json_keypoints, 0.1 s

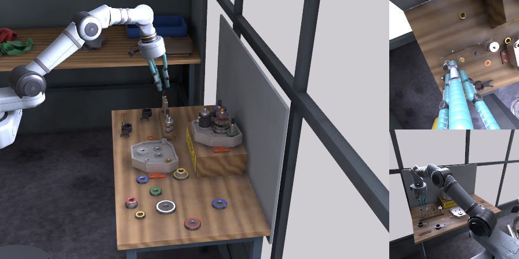R 706 237 163, 23 -3 -97, 38 -92 12, 28. Base. Camera 519 -1633 1020, 15 86 -49, 99 -16 2
{"arm": {"points": [678.3, 241.3, 279.1, 697.3, 259.4, 159.6, 715.3, 215.6, 165.4]}, "base": [0.0, 0.0, 0.000]}

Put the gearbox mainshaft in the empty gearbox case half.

{"arm": {"points": [684.8, 259.4, 272.8, 705.0, 277.7, 153.5, 723.6, 234.2, 159.5]}}
